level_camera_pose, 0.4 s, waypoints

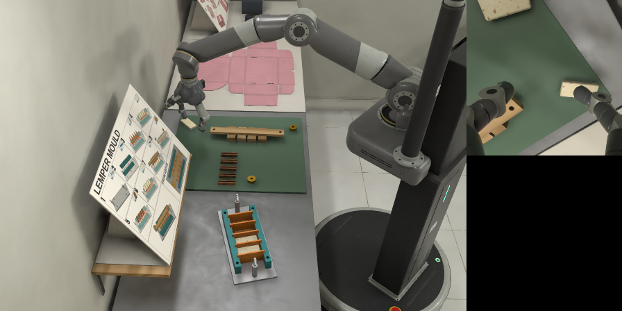R -173 1181 1481, -1 100 1, -69 -1 72, 76, tips 0 -51 176, 30 125 157, 0 49 178, -30 125 157. Base. Camera 1269, -1 68 74, 100 2 0
R457795620499600501431499572076t500500500i500500500m500500500r500500500 B500500500

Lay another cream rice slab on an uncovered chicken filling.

R451798636498600502436498577077r500499501
